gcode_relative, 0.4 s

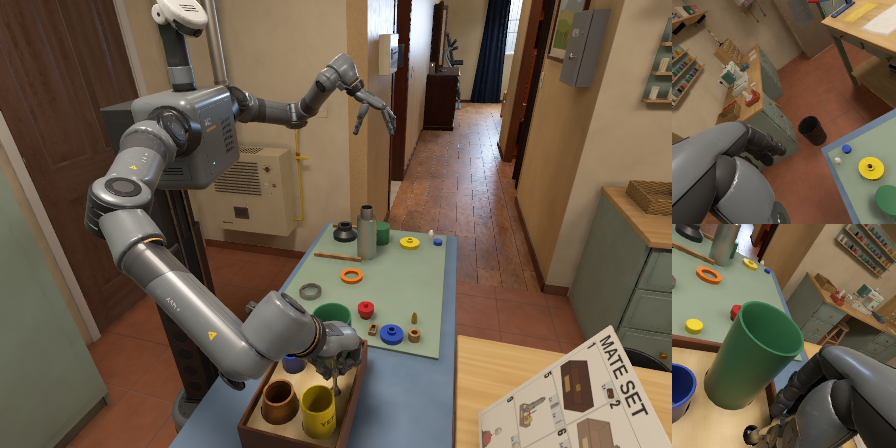R 512 -544 123, -1 4 -100, 71 71 2, 8, tips 17 31 124, 24 55 125, 6 58 125, -13 40 66. L 567 215 376, 0 0 -100, -100 0 0, 96, tips 17 13 122, 29 -106 123, 6 -107 125, -18 -107 121. Base. Camera 589 -1010 663, -12 88 -46, 99 11 -4

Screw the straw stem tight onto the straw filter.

T1 G91 G1 X-0.8 Y-0.3 Z0.6 A-0.1 B0.2 C-9.2 S0.0
T1 M100 (thumb) 1.3 5.6 -1.7
T1 M100 (index) -0.1 -2.1 -0.4
T1 M100 (middle) 0.0 -2.2 -0.7
T1 M100 (ring) 0.0 0.1 -5.1
